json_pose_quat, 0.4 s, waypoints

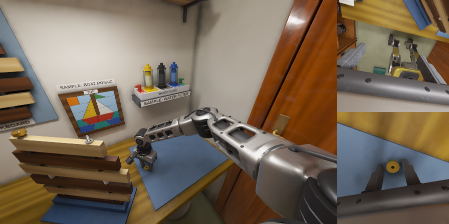R 518 -164 24, 0 0 -100, 85 53 0, 40. L 330 219 446, 0 0 -100, 0 -100 0, 110. Base. Head -32 29. Camera 117 -48 579, 74 -47 -48, -53 -85 0
{"right": {"position": [0.518, -0.164, 0.024], "rotation": [0.001, -0.486, -0.874, -0.001], "gripper": 0.040}, "left": {"position": [0.330, 0.219, 0.446], "rotation": [0.000, 1.000, 0.000, 0.000], "gripper": 0.110}, "base": [0.000, 0.000, 0.000], "head": [-0.560, 0.500]}

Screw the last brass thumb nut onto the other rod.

{"right": {"rotation": [-0.003, -0.486, -0.874, -0.001], "gripper": 0.000}}
